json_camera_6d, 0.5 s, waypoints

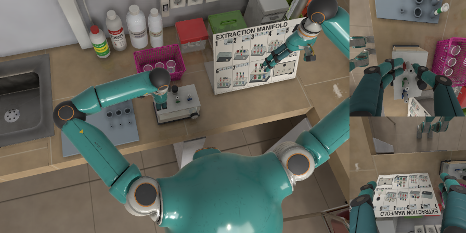R 385 -189 922, -1 40 92, -97 21 -10, 126, tips 0 -75 146, 12 74 147, -12 74 147. L -63 -67 1094, -6 24 97, -22 -95 22, 16, tips 0 17 146, 12 -17 147, -12 -16 147. Base. Camera 1156, 1 -40 -92
{"right": {"position": [0.385, -0.189, 0.922], "rotation": [0.230, 0.893, -0.387, -0.973, 0.206, -0.104], "gripper": 0.126, "thumb": [0.000, -0.075, 0.146], "index": [0.012, 0.074, 0.147], "middle": [-0.012, 0.074, 0.147]}, "left": {"position": [-0.063, -0.067, 1.094], "rotation": [-0.973, 0.201, -0.111, -0.221, -0.950, 0.220], "gripper": 0.016, "thumb": [0.000, 0.017, 0.146], "index": [0.012, -0.017, 0.147], "middle": [-0.012, -0.016, 0.147]}, "base": [0.000, 0.000, 0.000]}

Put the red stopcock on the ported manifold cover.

{"right": {"position": [0.385, -0.188, 0.921], "rotation": [0.230, 0.893, -0.386, -0.973, 0.206, -0.104], "gripper": 0.126, "thumb": [0.000, -0.075, 0.146], "index": [0.012, 0.074, 0.147], "middle": [-0.012, 0.074, 0.147]}, "left": {"position": [-0.036, -0.069, 1.109], "rotation": [-0.973, 0.204, -0.109, -0.224, -0.948, 0.225], "gripper": 0.001, "thumb": [0.000, 0.011, 0.143], "index": [0.012, -0.012, 0.145], "middle": [-0.012, -0.010, 0.145]}, "base": [0.000, 0.000, 0.000]}
